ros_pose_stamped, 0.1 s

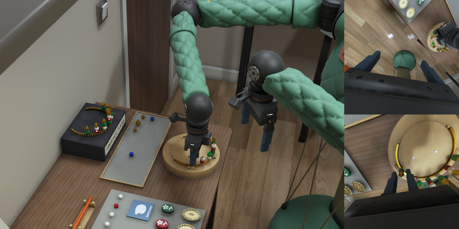R 695 9 873, 0 0 -100, -58 -82 0, 25. L 608 207 1120, 0 0 -100, 0 -100 0, 110. Base. Camera 1145 1067 1948, -26 -74 -62, -95 31 3
right_pose: {position: {x: 0.6950, y: 0.0095, z: 0.8733}, orientation: {x: 0.953, y: -0.304, z: 0.001, w: 0.002}}
right_gripper: {position: 0.0245}
left_pose: {position: {x: 0.6077, y: 0.2066, z: 1.1204}, orientation: {x: -1.000, y: 0.000, z: 0.001, w: 0.000}}
left_gripper: {position: 0.1100}
base: {forward: 0.0000, left: 0.0000, turn_left: 0.000}

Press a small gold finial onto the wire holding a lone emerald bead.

right_pose: {position: {x: 0.6950, y: 0.0093, z: 0.8869}, orientation: {x: 0.953, y: -0.304, z: 0.001, w: 0.002}}
base: {forward: 0.0002, left: 0.0001, turn_left: 0.000}
